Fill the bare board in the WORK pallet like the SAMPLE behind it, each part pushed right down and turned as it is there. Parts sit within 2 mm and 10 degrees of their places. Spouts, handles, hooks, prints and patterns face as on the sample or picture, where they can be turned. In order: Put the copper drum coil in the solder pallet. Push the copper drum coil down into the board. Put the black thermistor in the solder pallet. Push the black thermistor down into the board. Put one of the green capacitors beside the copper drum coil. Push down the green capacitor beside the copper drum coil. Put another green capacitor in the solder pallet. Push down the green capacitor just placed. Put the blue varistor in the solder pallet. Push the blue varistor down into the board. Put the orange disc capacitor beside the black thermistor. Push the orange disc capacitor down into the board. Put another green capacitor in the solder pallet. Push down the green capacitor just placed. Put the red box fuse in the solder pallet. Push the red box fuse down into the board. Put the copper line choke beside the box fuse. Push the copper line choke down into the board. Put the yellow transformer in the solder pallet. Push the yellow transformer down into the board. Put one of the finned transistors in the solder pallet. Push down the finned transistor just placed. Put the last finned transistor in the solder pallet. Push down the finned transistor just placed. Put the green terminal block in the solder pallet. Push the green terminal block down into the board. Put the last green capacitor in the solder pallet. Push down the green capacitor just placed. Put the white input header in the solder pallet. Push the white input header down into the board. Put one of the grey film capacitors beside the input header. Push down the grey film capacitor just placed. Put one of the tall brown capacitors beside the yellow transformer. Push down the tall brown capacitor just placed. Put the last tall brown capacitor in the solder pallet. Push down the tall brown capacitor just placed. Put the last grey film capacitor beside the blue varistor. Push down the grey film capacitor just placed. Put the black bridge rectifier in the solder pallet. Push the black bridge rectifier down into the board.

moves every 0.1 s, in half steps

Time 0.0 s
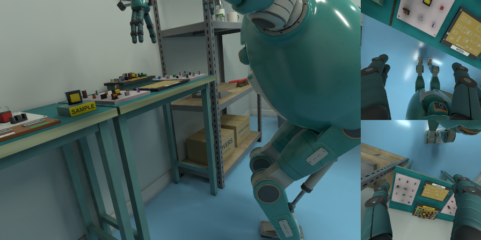C517 R536455529500600500476500403126t500425646i512574647m488574647e593420573 L469483459500600500523500597126t500575645i512426647m488426647e489438389

Lt500499500i500501500m500501500
R503502502 Lt500491500i500509500m500509500
R507506504 Lt500488500i500512500m500512500
R522520510 Lt500489500i500511500m500511500
R540538518 Lt500492500i500511500m500511500
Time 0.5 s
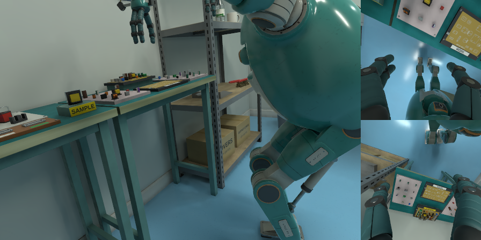C517 R540458530500600500476500403126t500425646i512574647m488574647e594422575 L469483459500600500523500597107t500563646i512439647m488439647e489438389

R559552526 Lt500493500i500511500m500511500
R569560532 Lt500494500i500511500m500511500
R568562531 Lt500494500i500511500m500511500
R561556527 Lt500494500i500511500m500511500
R544540520 Lt500493500i500511500m500511500
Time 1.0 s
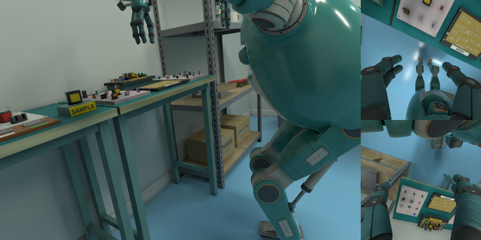C517 R557474537499600499475499403126t500425646i512574647m488574647e595446593 L469483460500600500523500597081t500553646i512455647m488455647e489438389

R525522512 Lt500492500i500511500m500511500
R511508504 Lt500491500i500512500m500512500
Lt500491500i500512500m500512500
R500500500 Lt500491500i500512500m500512500
Lt500491500i500513500m500513500
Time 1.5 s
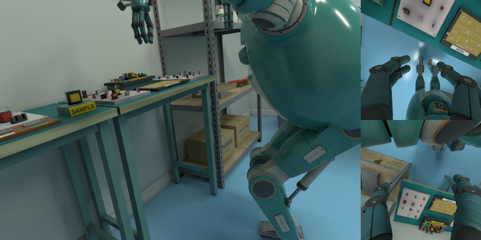C517 R559475538500600500475500403126t500425646i512574647m488574647e593452596 L469483459500600500523500597051t500540646i512472647m488472647e489438389

Lt500489500i500513500m500513500
R500500500502500501500 Lt500488500i500506500m500506500
Lt500487499i500505499m500505499 B501498497
Lt500487499 B505493488
Lt500498499i500504499m500504499 B509486476
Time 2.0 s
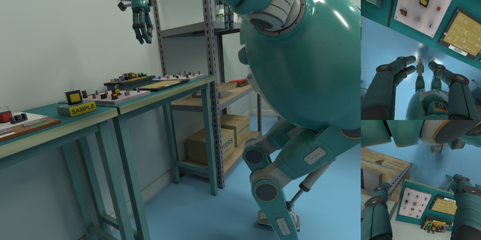C517 R560475541499600501473501404126t500425646i512574647m488574647e595451597 L468483464499600500525500597023t500523645i512482646m488482646e488438391

Lt500495498i500507498m500507498 B514479464
Lt500499500i500500501m500500501 B517473454
Lt500493498i500502499m500502499 B520469447
Lt500499501i500497501m500497501 B521466444
Li500499500m500499500 B522465442
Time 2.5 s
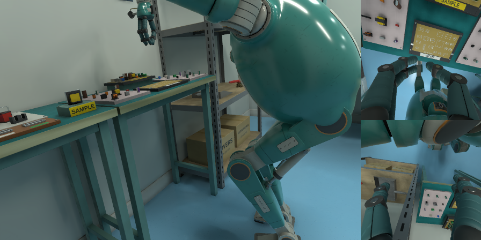C517 R571475565500600501456500410126t500425646i512574647m488574647e614452612 L467483506500600500543500590017t500519644i512485646m488485646e473438428

Lt500496499i500504499m500504499 B521465442
Lt500498501i500499501m500499501 B520467444
Lt500497499i500502499m500502499 B518471450
R501500498 Lt500501501i500497501m500497501 B515476459
B511482469
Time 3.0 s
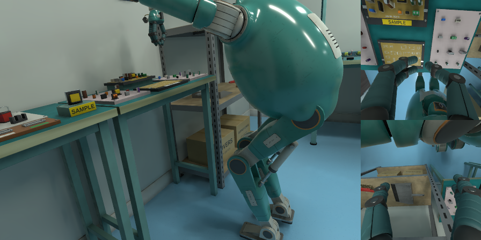C517 R587476586500600500440500420126t500425646i512574647m488574647e639452624 L473483548500600500559500581015t500517645i512485646m488485646e465438472

B507489480
B503496492
hold
hold
hold
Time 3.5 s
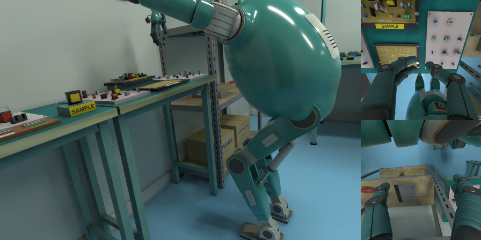C517 R589475587500600501438500422126t500425646i512574647m488574647e644452626 L475483552500600500561500579017t500518645i512484647m488484647e464438479

hold
hold
L497500498
L489500496500504500500
L475502491501508498500
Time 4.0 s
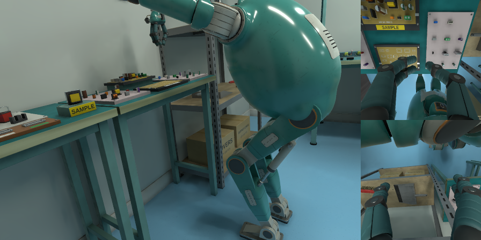C517 R589475588500600501438500422126t500425646i512574647m488574647e644452626 L473483552500600500562500578017t500518645i512484647m488484647e464438479

L462504486504512497500
L449506481504514497500
L441508474504518497500
L430510466504522500500
L421512456504524500500
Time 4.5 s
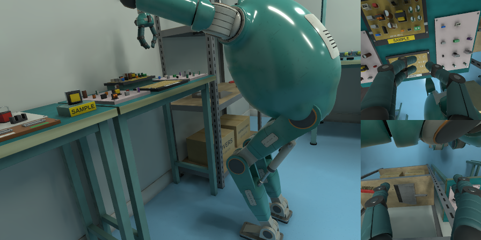C517 R589475588500600500438500422126t500425646i512574647m488574647e644452626 L457485545502600504574496567017t500518645i512484647m488484647e461443471

L415514448504526500500
L410518436504528500500e494518444
L408520426503528502500
L410522415503528502500
L414524408501530503500
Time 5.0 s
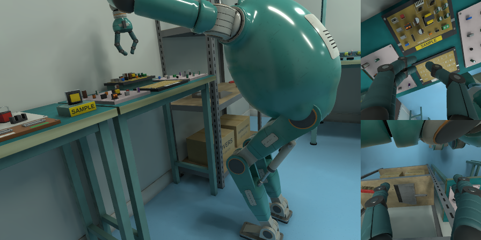C517 R589475588500600500438500422126t500425646i512574647m488574647e644452626 L433490525503600507589494546017t500518645i512484647m488484647e459449456

L418524401500530504500
L425524396498530503500
L435522395498528503500
L443520393497526505500
L452518398495524504500
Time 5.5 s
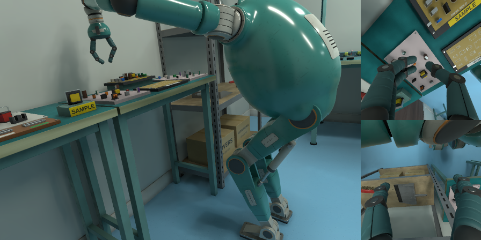C517 R589475588500600500438500422126t500425646i512574647m488574647e644452626 L415496497501600504598498521017t500518645i512484647m488484647e462454440

L460516402495522502500
L468514414495518502500
L477510426496516503500
L485506441496514503500
L489504457497510501500
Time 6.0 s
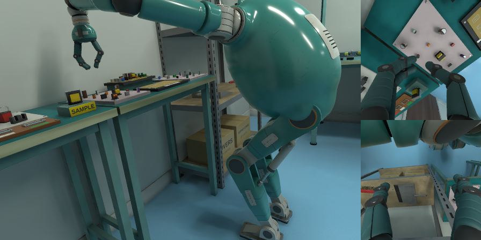C517 R589475588500600501438500422126t500425646i512574647m488574647e644452626 L408499477500600501600500507017t500518645i512484647m488484647e465456431

L494504474
L498502487
L499500497
hold
hold
L500516500
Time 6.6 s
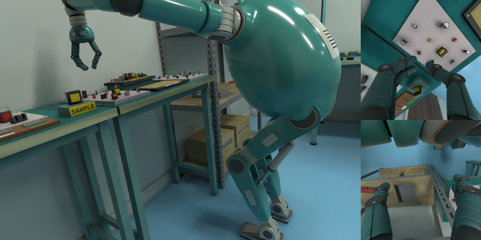C517 R589475588500600501438500422126t500425646i512574647m488574647e644452626 L407500473500600500600500505017t500518645i512484647m488484647e466456430

L500532500500502500500
L498542499500504500500
L497548498500504500500
L495550497499504502500
L495552497499504502500
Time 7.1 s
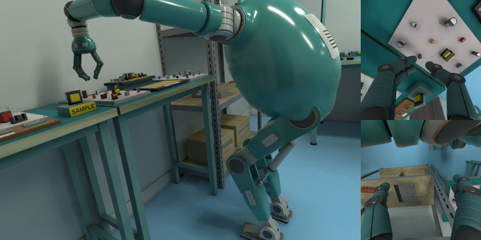C517 R589475588500600501438500422126t500425646i512574647m488574647e644452626 L407511473500600500600500502017t500518645i512484647m488484647e466459428

L497548498500504500500
L500542500
L500530500500500500500
L500520500
L500510500
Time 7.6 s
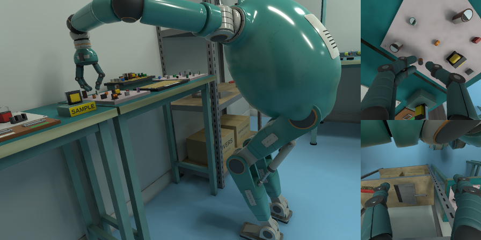C517 R589475588500600501438500422126t500425646i512574647m488574647e644452626 L406520473500600499600500500017t500518645i512484647m488484647e466461428

hold
hold
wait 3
L498508499
L499516497
L499522497500498500500
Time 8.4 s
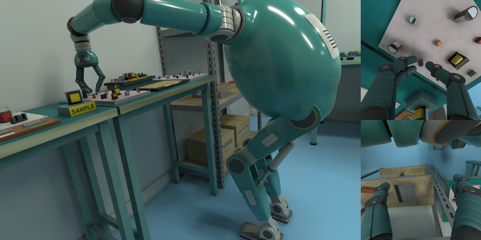C517 R589475588500600501438500422126t500425646i512574647m488574647e644452626 L406523473500600499600500500017t500518645i512484647m488484647e466461428

L498522499
L500518500
L500514500
hold
hold
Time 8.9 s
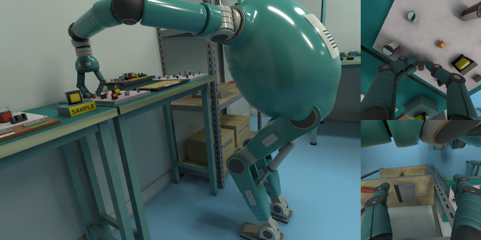C517 R589475588500600501438500422126t500425646i512574647m488574647e644452626 L406527472500600499600500501017t500518645i512484647m488484647e465462428

hold
hold
L500500500
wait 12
L499500502
hold
hold
hold
Lt500494500m500507499
hold
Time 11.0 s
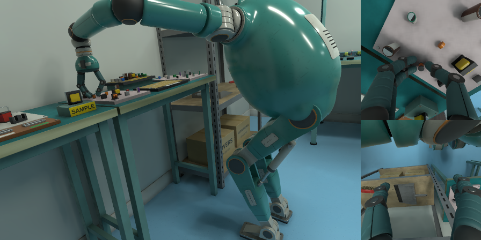C517 R589475588500600501438500422126t500425646i512574647m488574647e644452626 L406527473500600499600500501013t500516645i512484647m488486646e465462428

Lm500507499
Lt500498500m500508498
Lt500498500m500508498
Lt500497500
Lt500495499
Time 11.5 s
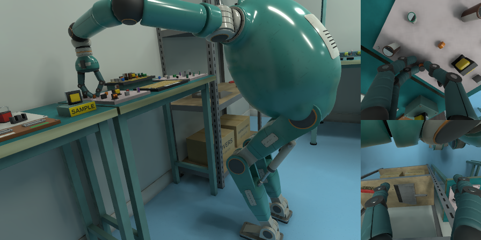C517 R589475588500600501438500422126t500425646i512574647m488574647e644452626 L406527473500600499600500501009t500514646i512484647m488491646e465462428

Lt500494498
Lt500493497
Lt500492496
hold
hold
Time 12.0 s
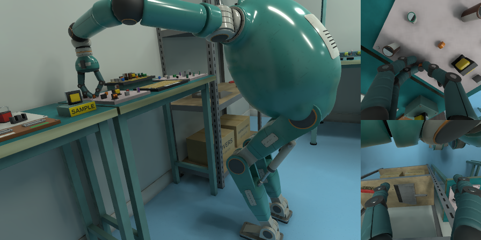C517 R589475588500600501438500422126t500425646i512574647m488574647e644452626 L406527472500600499600500501007t500511645i512484647m488490647e465462428

L500494500
L500486500
L500478500
L500476500
L500478500
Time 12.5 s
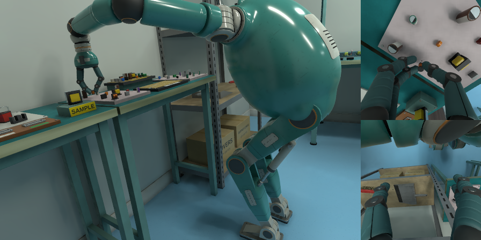C517 R589475588500600501438500422126t500425646i512574647m488574647e644452626 L406523473500600499600500501007t500511645i512484647m488490647e466461428

L500484500
L500492500
hold
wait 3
L502492501
L504484505
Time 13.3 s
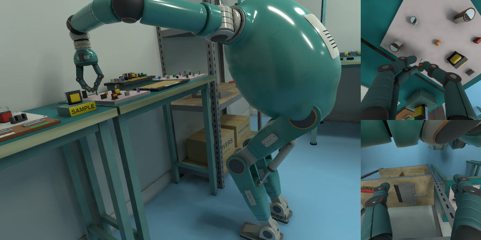C517 R589475588500600501438500422126t500425646i512574647m488574647e644452626 L406520473500600499600500501007t500511645i512484647m488490647e466461428

L519478520500502500500
L538478539
L563486565498504499500e500490504
L583494585498506499500e496490511
L595498596501506498500e492492518
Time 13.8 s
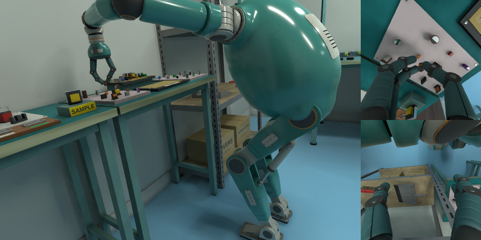C517 R589475588500600501438500422126t500425646i512574647m488574647e644452626 L419516486500600499600500498007t500511645i512484647m488490647e466459428

L598500600501506498500
L601500602500506500500
L601500602500506500500
L601500602501506498500
L600500604501506498500e473498581
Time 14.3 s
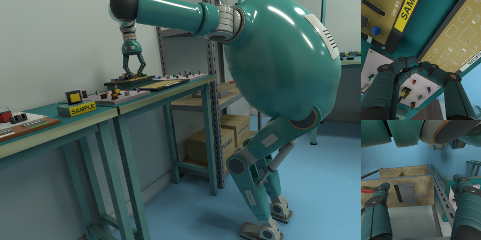C517 R589475588500600501438500422126t500425646i512574647m488574647e644452626 L446516514499600499600500492007t500511645i512484647m488490647e460459441

L597500602501506498500e477492590
L598500600501506498500e481496599
L589502591e488498596
L575504576500504500500
L548510550
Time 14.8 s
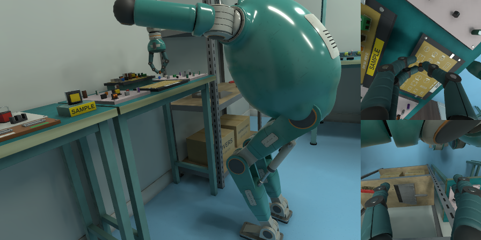C517 R589476588500600501438500422126t500425646i512574647m488574647e644452626 L469516537500600499599500488007t500511645i512484647m488490647e456458466

L525514525501502498500
L507514508
L501510503
L500506500
hold
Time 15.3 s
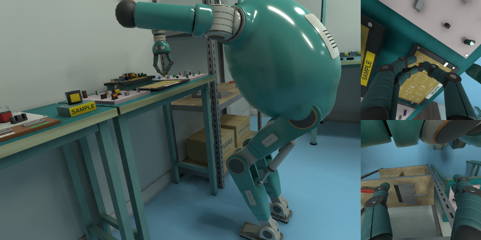C517 R589475588500600501438500422126t500425646i512574647m488574647e644452626 L474519542500600499599500487007t500511645i512484647m488490647e456459470

hold
hold
hold
L499502502501500503500
L496504503500500504500
L495510504499500506500
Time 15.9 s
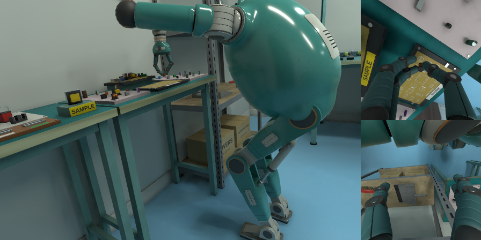C517 R589475588500600501438500422126t500425646i512574647m488574647e644452626 L473520543498600499599502487007t500511645i512484647m488490647e456460471

L497512505
L501514503499500502500
L500512500
L500510500
L500506500
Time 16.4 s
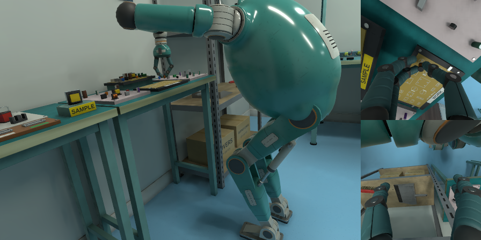C517 R589475588500600501438500422126t500425646i512574647m488574647e644452626 L473523543497600498599503487007t500511645i512484647m488490647e455461472

hold
hold
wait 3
L500504500502500501500
L500508500504498500500
hold
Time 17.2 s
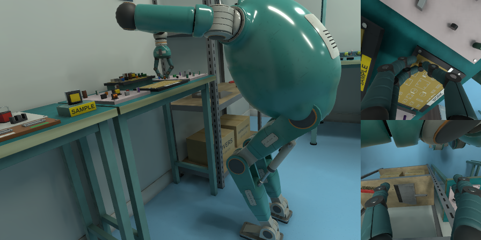C517 R589475588500600501438500422126t500425646i512574647m488574647e644452626 L473524543497600500599503488007t500511645i512484647m488490647e455461471

L500502500
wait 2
L500504500
L500508500
L500510500
L500508500
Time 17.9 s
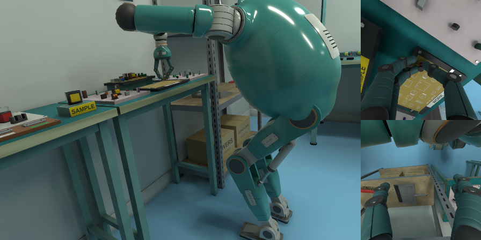C517 R589475588500600501438500422126t500425646i512574647m488574647e644452626 L473526543496600500599504488007t500511645i512484647m488490647e455462471

L500504500500492500500
L498502499500484500500
L498502499500488500500
hold
hold
